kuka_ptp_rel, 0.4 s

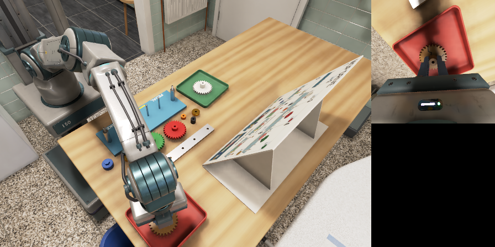R joints -7 57 -35 51 30 79 6, 732 -80 32, 1 2 -100, 45 89 2, 19. Torso joints 421. Base. Camera 885 -177 617, -41 47 -78, 74 68 1

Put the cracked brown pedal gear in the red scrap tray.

PTP_REL {A1 0.02, A2 0.11, A3 0.04, A4 -0.02, A5 0.00, A6 0.00, A7 0.01}
GRIP(31.7)
